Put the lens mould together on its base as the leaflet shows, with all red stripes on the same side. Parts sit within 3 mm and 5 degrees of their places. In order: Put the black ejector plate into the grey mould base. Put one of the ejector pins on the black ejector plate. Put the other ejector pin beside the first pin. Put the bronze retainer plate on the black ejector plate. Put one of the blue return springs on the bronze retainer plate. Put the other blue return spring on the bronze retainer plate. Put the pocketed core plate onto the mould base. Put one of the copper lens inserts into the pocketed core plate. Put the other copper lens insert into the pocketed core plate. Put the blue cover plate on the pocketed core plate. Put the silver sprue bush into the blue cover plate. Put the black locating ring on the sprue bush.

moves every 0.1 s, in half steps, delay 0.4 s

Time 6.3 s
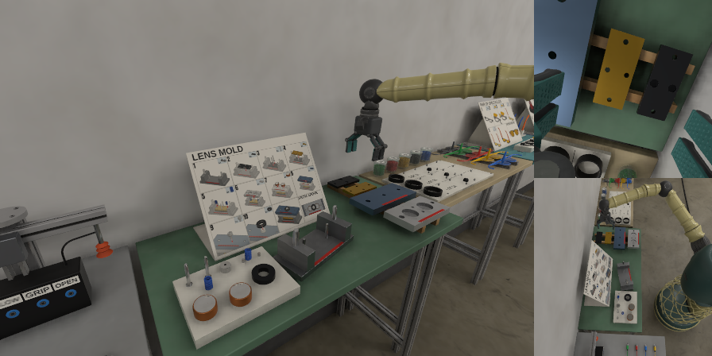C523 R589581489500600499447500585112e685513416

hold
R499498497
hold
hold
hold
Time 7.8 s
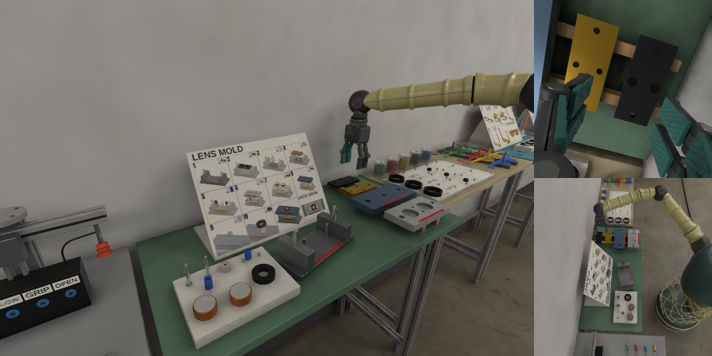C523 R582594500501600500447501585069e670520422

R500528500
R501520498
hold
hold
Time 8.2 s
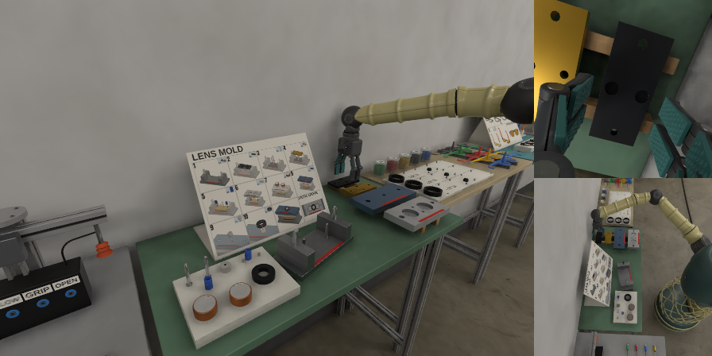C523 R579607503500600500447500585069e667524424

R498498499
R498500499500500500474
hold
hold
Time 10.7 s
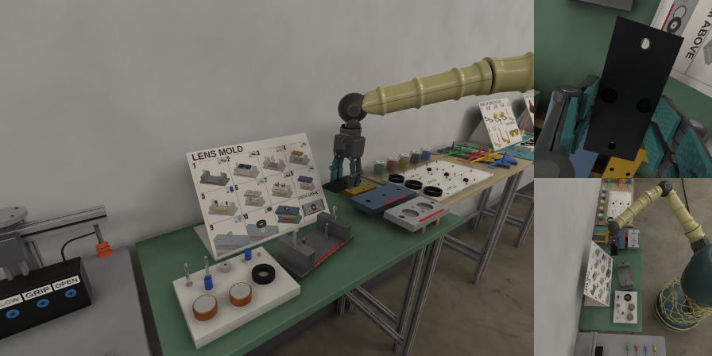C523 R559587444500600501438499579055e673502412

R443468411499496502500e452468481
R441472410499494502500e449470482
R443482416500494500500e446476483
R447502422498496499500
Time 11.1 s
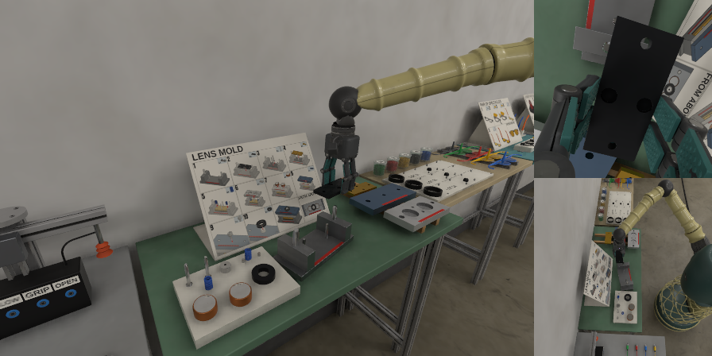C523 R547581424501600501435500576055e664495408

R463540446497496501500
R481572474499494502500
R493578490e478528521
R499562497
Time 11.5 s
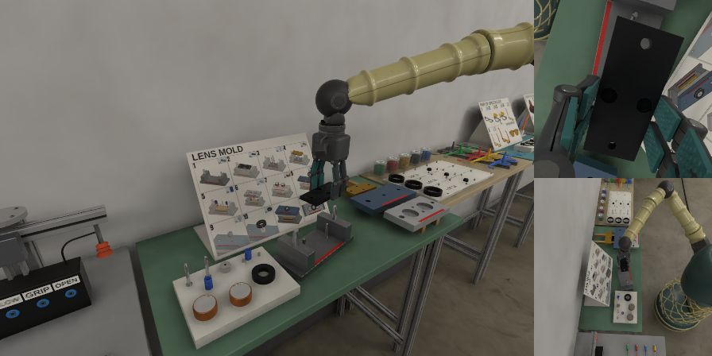C523 R535578405501600501432500574055e651489404

R498542499
R501524498
R501508498
R501500498
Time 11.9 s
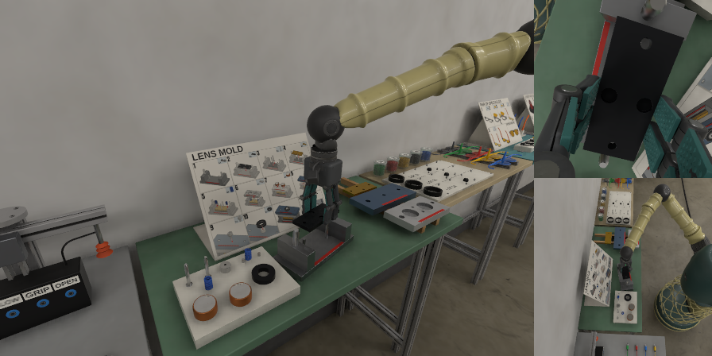C523 R533594402500600501430500572055e645494407

hold
hold
R500498500
R503502499
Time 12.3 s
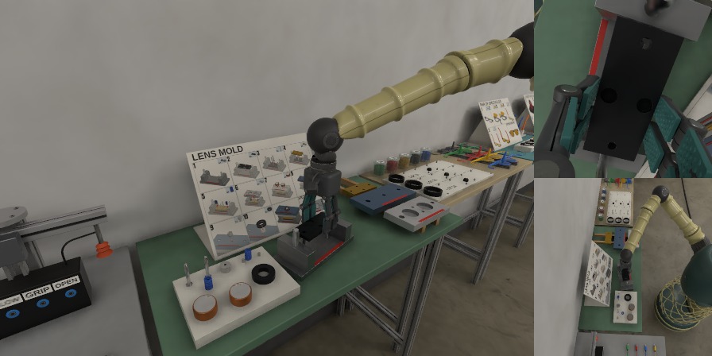C523 R533598401500600501430500572055e644495408

R503506499
R503506499
R500506500
R498506499
R498508499
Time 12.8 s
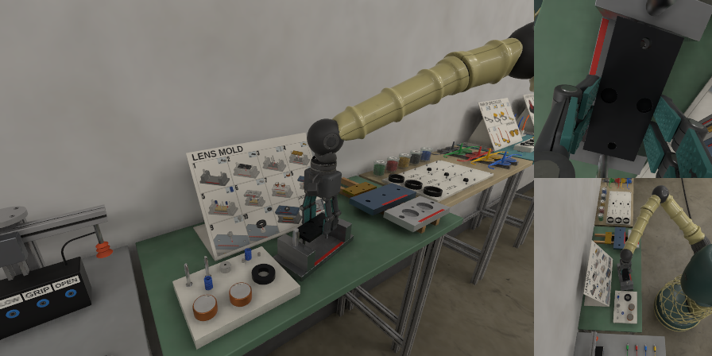C523 R533599401500600501430500572055e644495408

R501508498
R501506498
R500506500
R500506500
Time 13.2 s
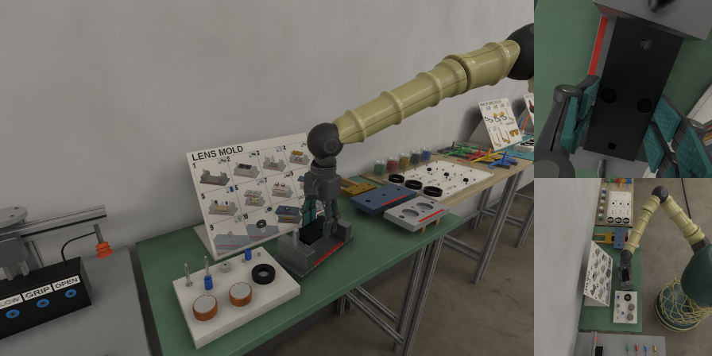C523 R533601402500600501430500572055e644495408

R498508499
R498508499
R500506500
R500506500499500502500e501510507
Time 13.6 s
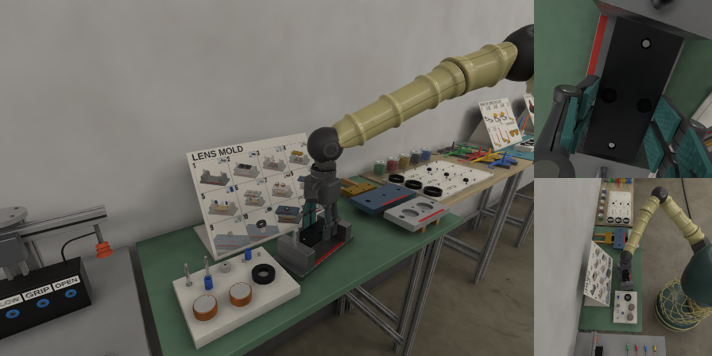C523 R533604402500600501431500572055e643496409

R500508500e501510507
R500508500e498506504
R498506499e497504501
R499506497e497504501
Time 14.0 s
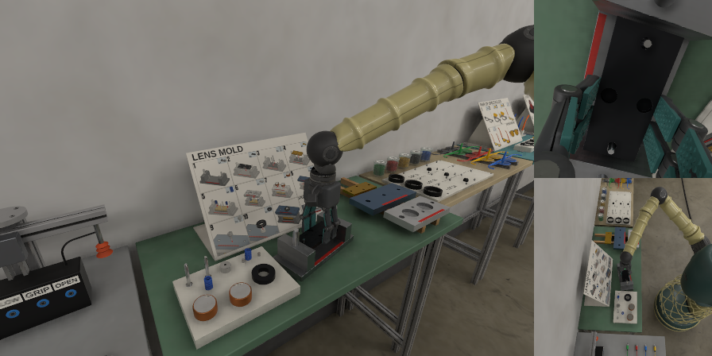C523 R533606402500600501431500572055e642497409

R500506500e497504501
R500506500e497504503
R500506500e497504503
R500508500e497506503
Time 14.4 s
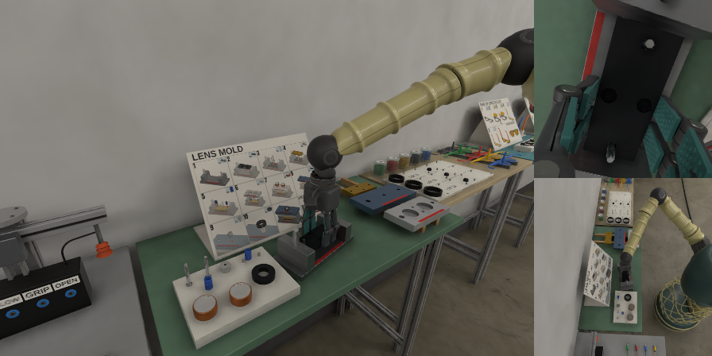C523 R533609401500600500431500572055e642498410

R500508500e497506503
R498508499e497506503
R498506499
R500504500
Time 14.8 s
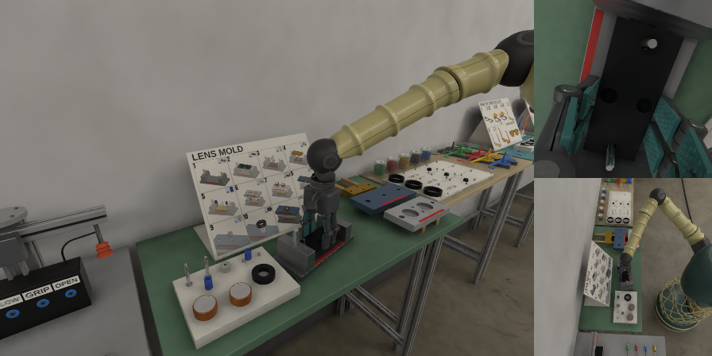C523 R533611402500600500431500572055e641499411

R500500500
hold
hold
R500502500500500500512
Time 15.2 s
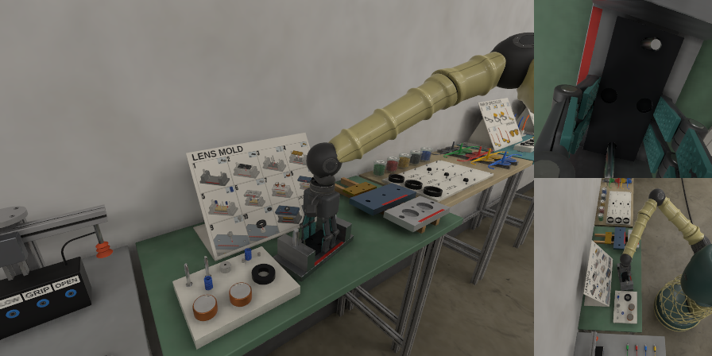C523 R533613401500600500431500572055e640500411

hold
hold
hold
R501492498
R499476497
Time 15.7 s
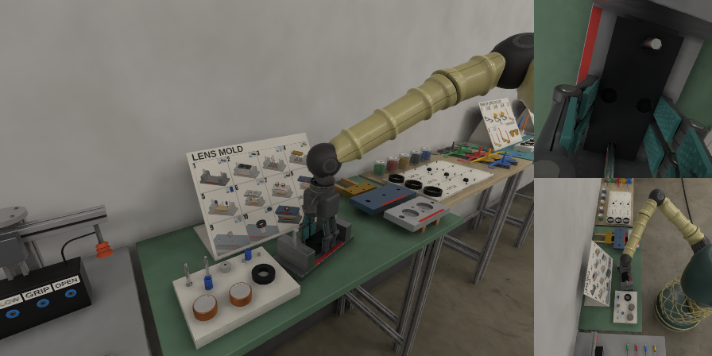C523 R533613402500600500431500572067e640500411

R496452498
R491428496e514476484
R481414489500500500460e504472480
R465412480500500500460e486470476
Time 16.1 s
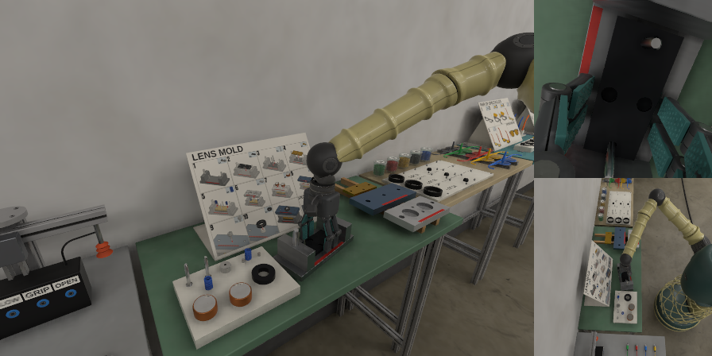C523 R533611401500600500431500572068e641499411

R445420471500500500460e464472473
R430436465500500500472e444478473
R419454460e427484472
R412470457e416492472
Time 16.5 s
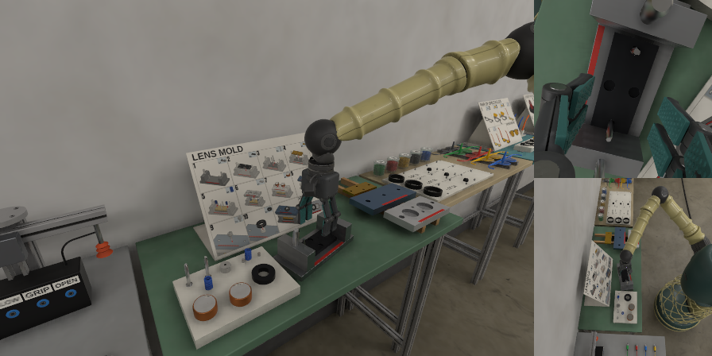C523 R529593399500600500431500572052e641493406

R407484452e412500472
R407494454e410506471
R407500454e409510468
R408506455e411514469
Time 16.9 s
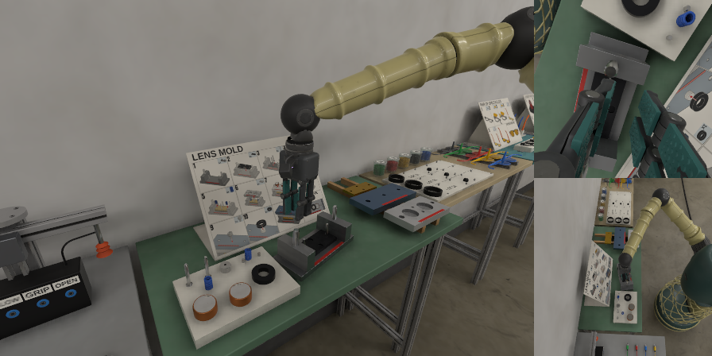C523 R511582391500600500431500572024e626489400

R407508452e410518467
R407508454e411520463
R407510454e412524461
R407508454e413528459
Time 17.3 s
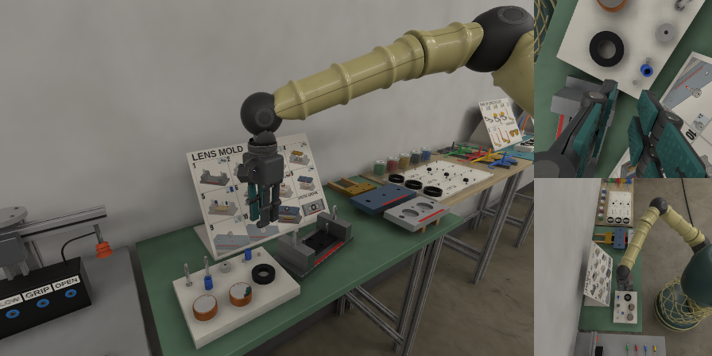C523 R491582381500600500431500572024e606491393

R410512456e417532456
R416514458e421534456
R425516462e430534460
R439516471e445528467
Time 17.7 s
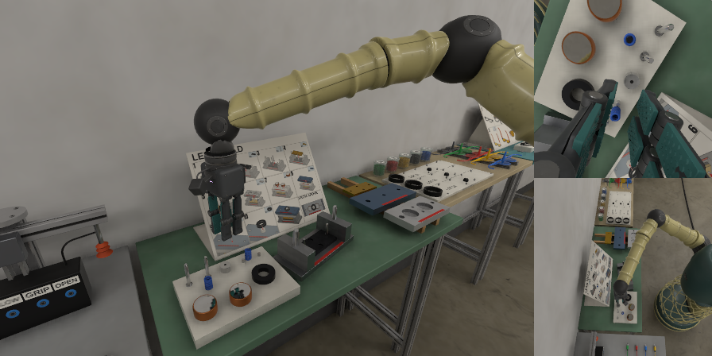C523 R470584370501600500431500572024e586497384

R458516481e460524478
R476516489
R489512495
hold
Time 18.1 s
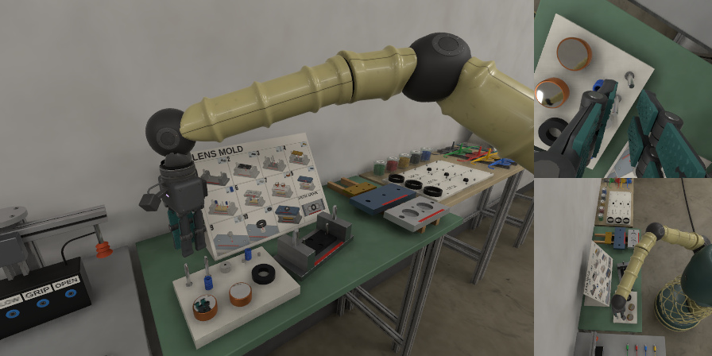C523 R453587362501600500431501572024e571504375

hold
hold
hold
R500500500
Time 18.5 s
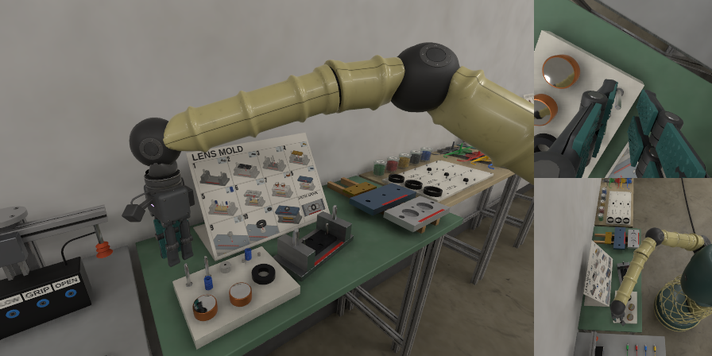C523 R450590360500600500431500572024e567507374

R499500502
hold
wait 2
R500510496
R499522493
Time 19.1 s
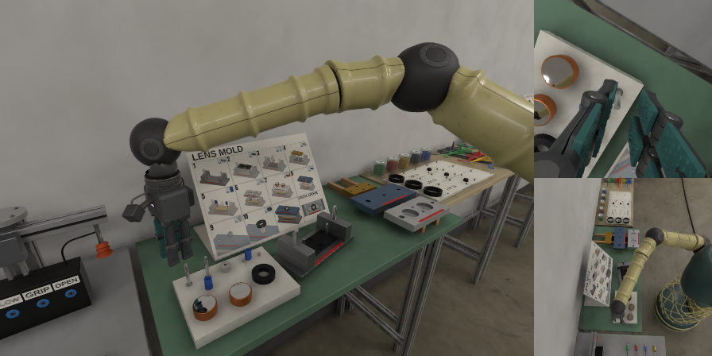C523 R450590360500600500431500572024e567507374

R499534493
R498538495
R499536497
R501528498
R500520500
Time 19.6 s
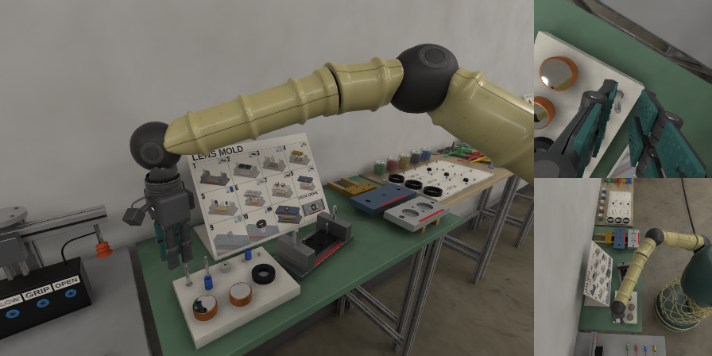C523 R450593360500600500431500572024e566508374

R500512500
R500506500
hold
R500500500500500500476
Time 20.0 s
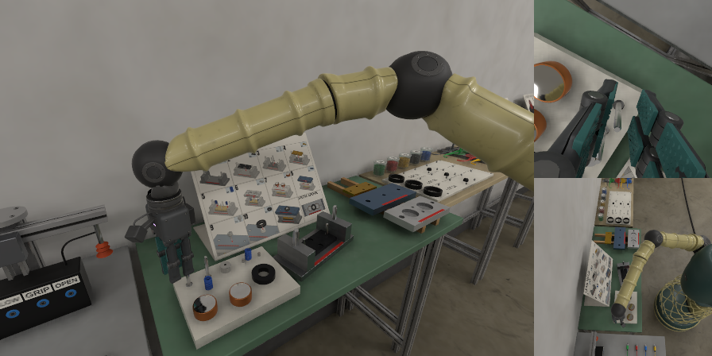C523 R450600359500600500431500572024e565510374

hold
hold
hold
hold
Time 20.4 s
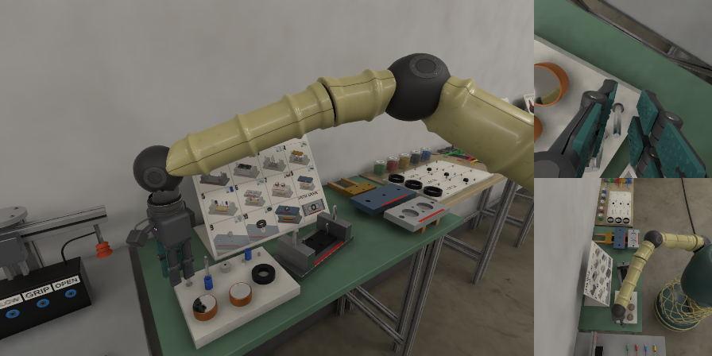C523 R450602359500600500431500572024e565511374

hold
R503482499e503498503
R503462499
R510436502
R521416503
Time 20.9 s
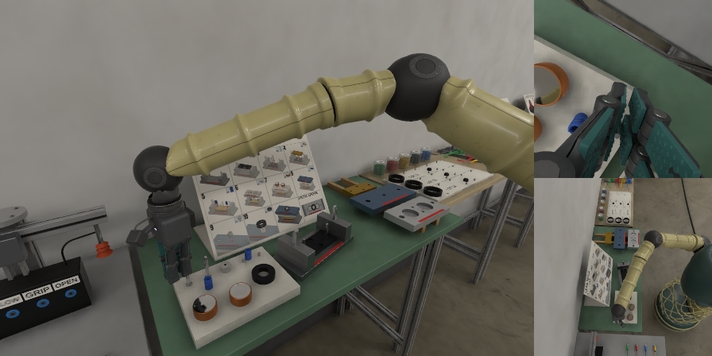C523 R449602359500600500431500572007e565511374

R545410507e550448511
R567422512e566444523
R586446518e579446533
R600468521e588452539
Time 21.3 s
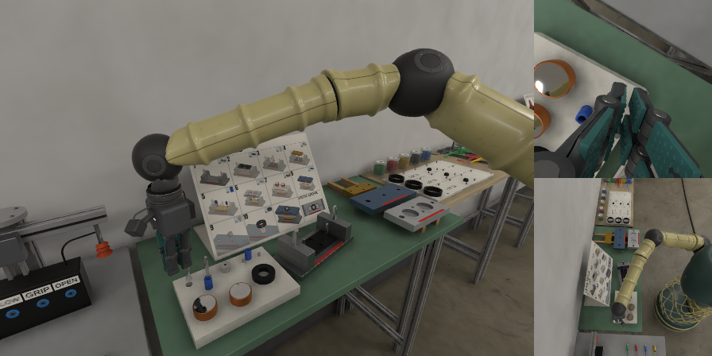C523 R451592359499600500431499572007e569505374

R604486522e591462541
R606492527e593468541
R605496534e594474540
R604496537e595478538
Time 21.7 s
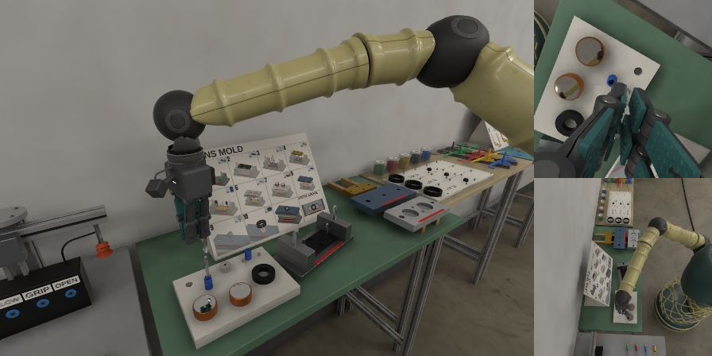C523 R467577362499600501431499572007e587493381

R600496542e593484537
R599496548e594488535
R596500554e593496532
R594502559e593502532
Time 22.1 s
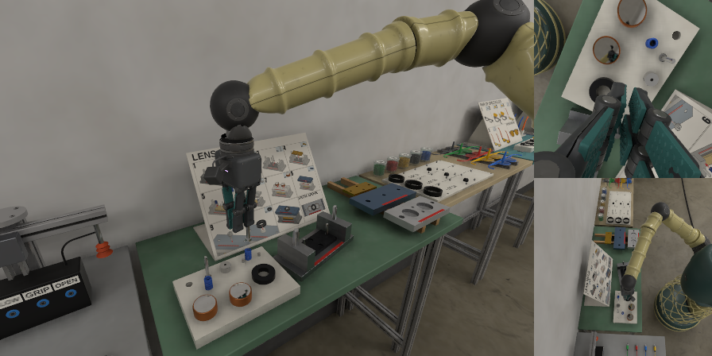C523 R490575369499600500431499572007e608486389

R590514559e587510532
R582532556e576516531
R566558544e554522531
R547574532e532526527
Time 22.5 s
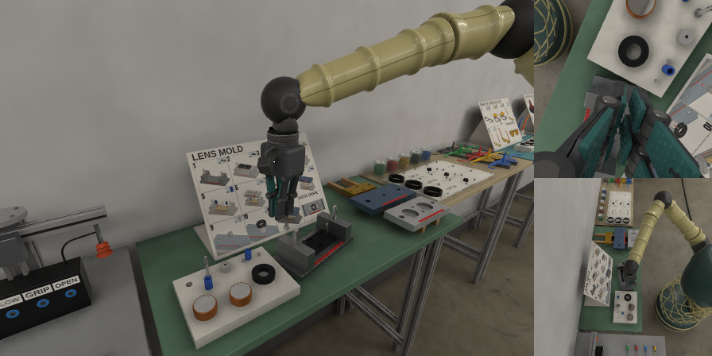C523 R511574380499600500431499572007e630485397

R528574521e510526522
R513564510e497522516
R505546502e491514509
R502528501e493508506
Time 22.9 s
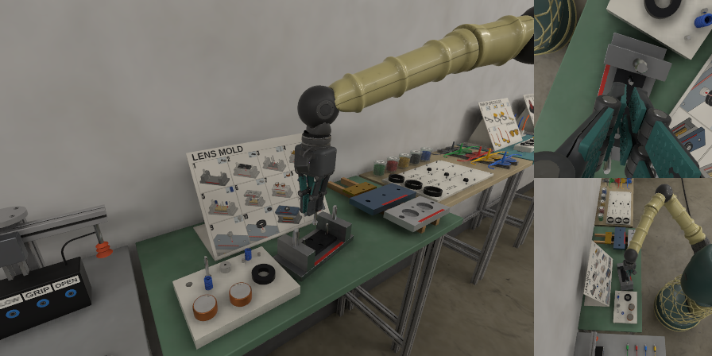C523 R526581390499600500431500572007e641488402

R500512500e497504503
hold
hold
hold
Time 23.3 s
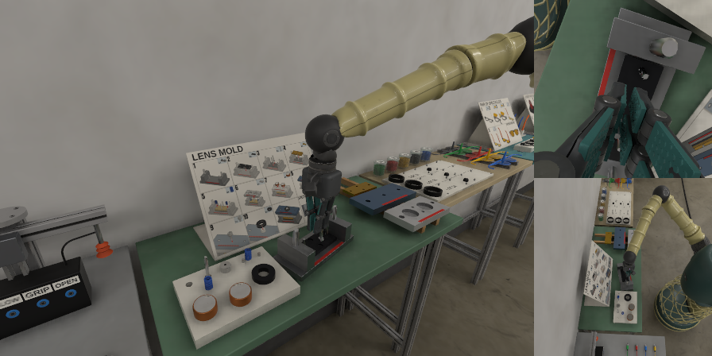C523 R530596393500600500431500572007e641493406

hold
hold
R499500497
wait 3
R500502500
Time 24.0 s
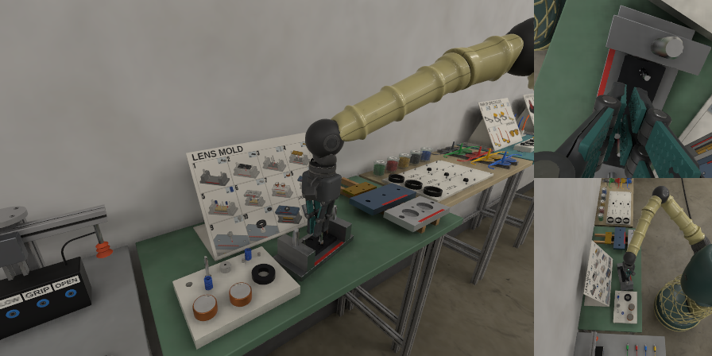C523 R530597393500600500431500572007e641493406

R500506500
R500508500
R500508500
R500508500
hold
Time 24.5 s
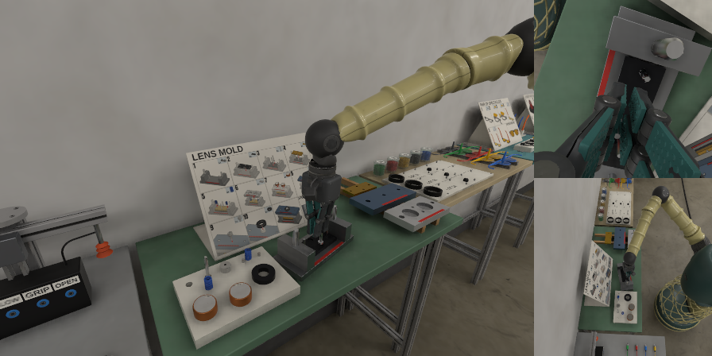C523 R530598393500600500431500572007e641493406

hold
R498500499
hold
R501500498
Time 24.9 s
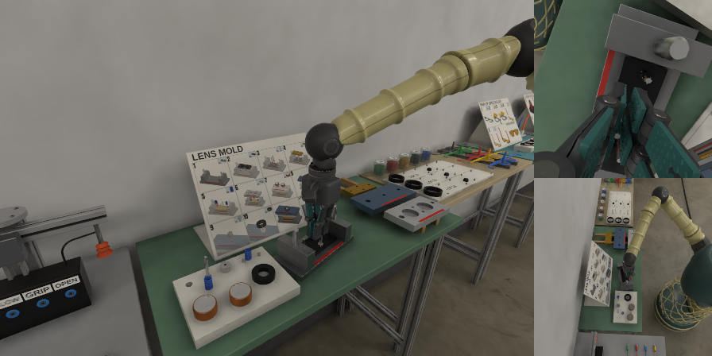C523 R530599393500600500431500572007e640494407

R503502499
R500504500
hold
R498502499
hold
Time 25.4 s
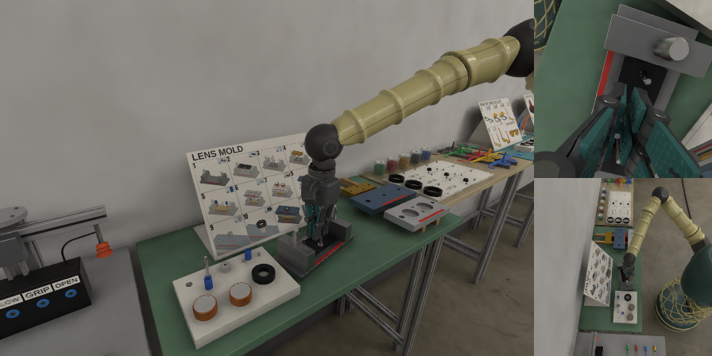C523 R530600393500600500431500572007e640494407

R500502500
hold
R500502500500500500513
hold
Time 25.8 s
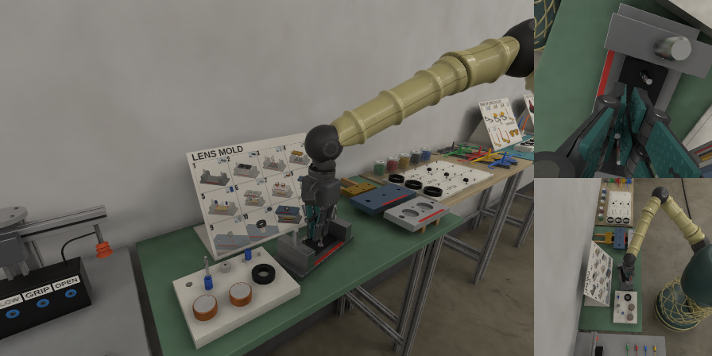C523 R530600393500600500431500572007e640494407

hold
hold
R501490498
R500476500
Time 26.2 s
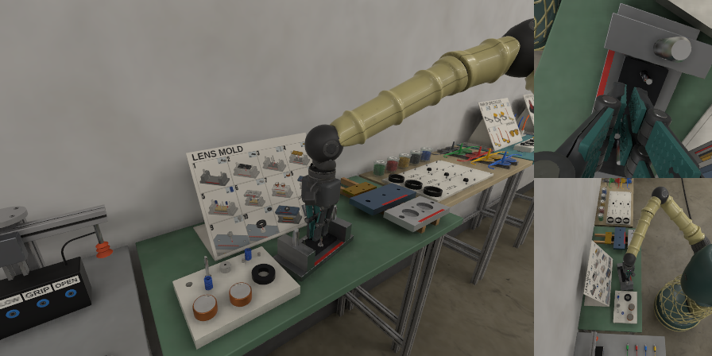C523 R530600393500600500431500572015e640494407

R498454499e512488492
R495430496e516482488
R474432489500500500504e492480483
R437456474e445486480
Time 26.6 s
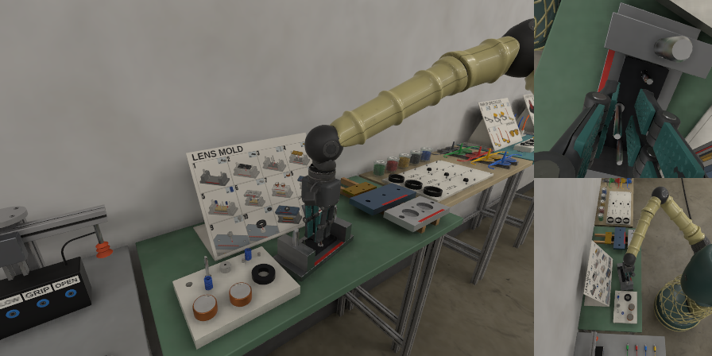C523 R530599393500600500431500572020e641493406

R409484464e411494478
R400496460e401500476
R402498459e404506475
R404500460e405510473
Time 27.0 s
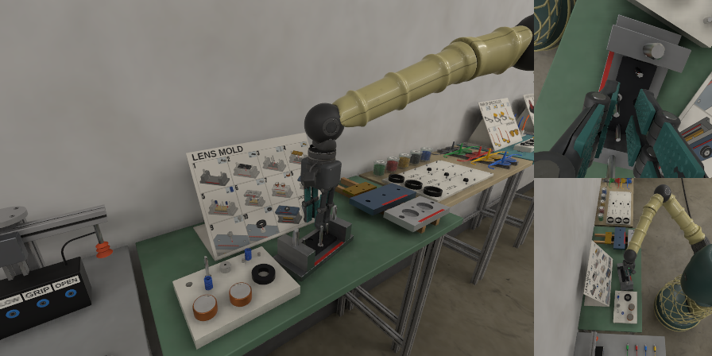C523 R526585391499600500431499572024e638489403

R402502461e406512471
R400504460e406516469
R403504461e410520467
R405506462e411524463
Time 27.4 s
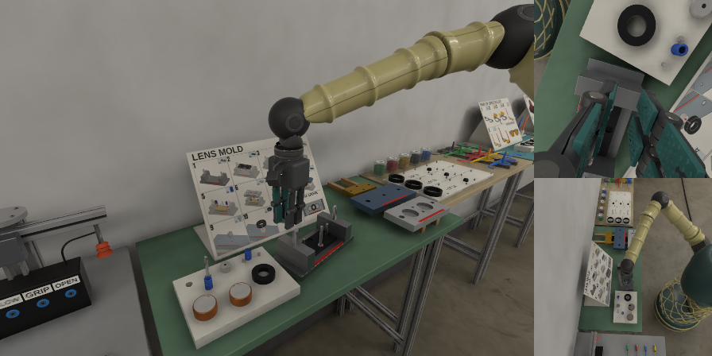C523 R505584383500600500431500572024e616490397

R405508462e414528462
R407510463e416530463
R420512469e426528465
R436514476e443526470
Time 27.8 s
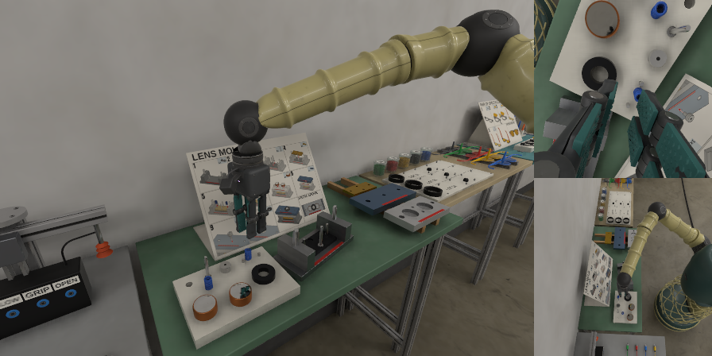C523 R483585374501600500431500572024e596494389

R455514482
R472514490
R487512494
R496506498
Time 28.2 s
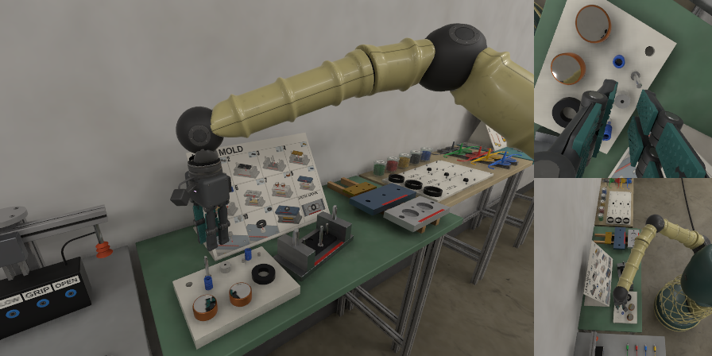C523 R465587367501600500431500572024e579501382

hold
hold
hold
R499510502
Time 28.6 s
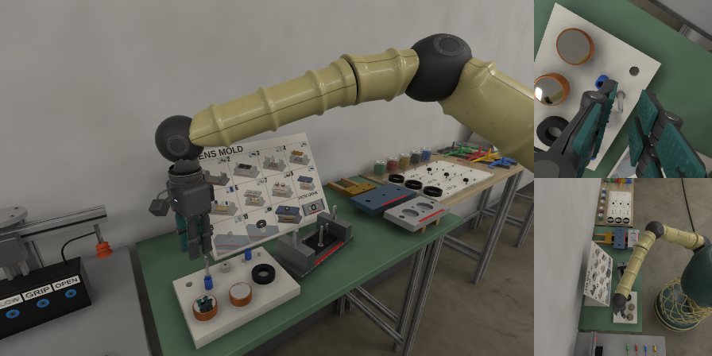C523 R459590365500600500431500572024e576503380

R499522502
R499534502
R498538499
R499534497
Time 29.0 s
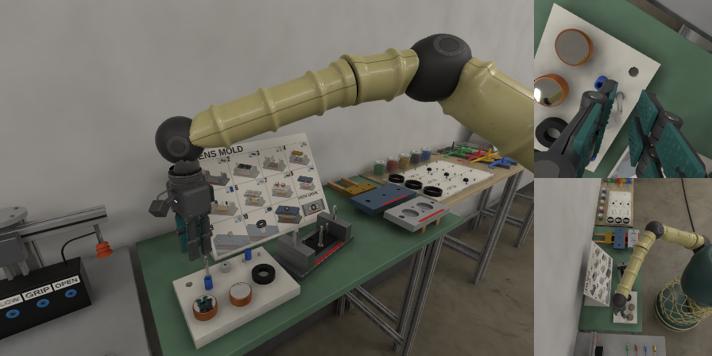C523 R459590365500600500431500572024e576503380

R501528498e494516508
R500520500
R500514500
hold
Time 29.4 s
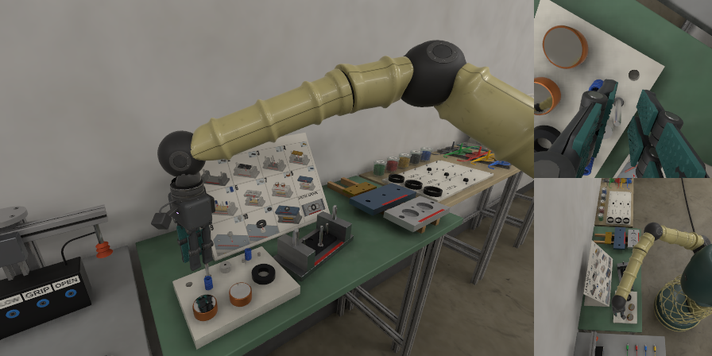C523 R459598365500600500431500572024e574506380

hold
R500500500500500500476
hold
hold
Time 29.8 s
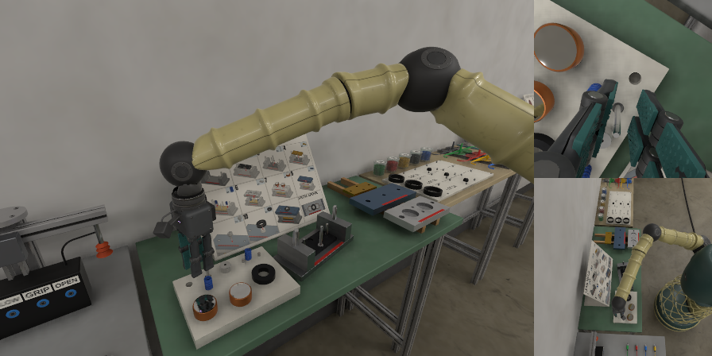C523 R459601365500600500431500572024e573508381

hold
hold
hold
R500484500
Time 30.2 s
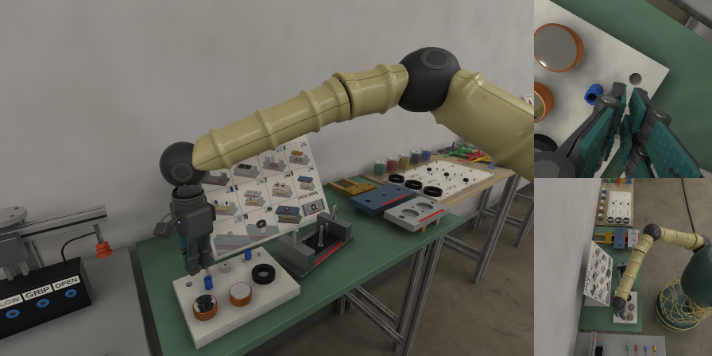C523 R459602365500600500431500572007e573508381

R504466502
R520448509
R539442520
R562450532e563464530
R581464540e578468541
R587474545e582470541
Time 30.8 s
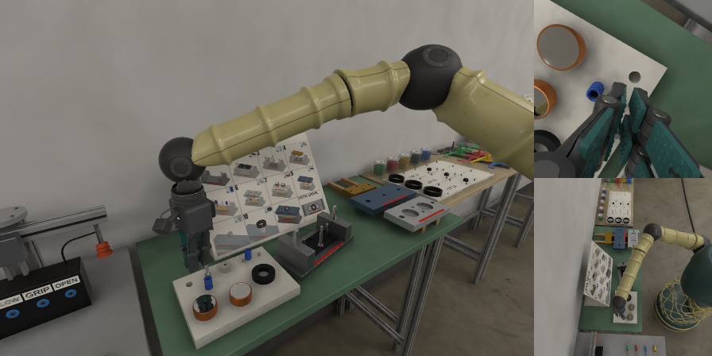C523 R460597365500600500431500572007e576504381

R591480547e586472538
R591486547e587478536
R591490547e585484536
R592492550e588486535
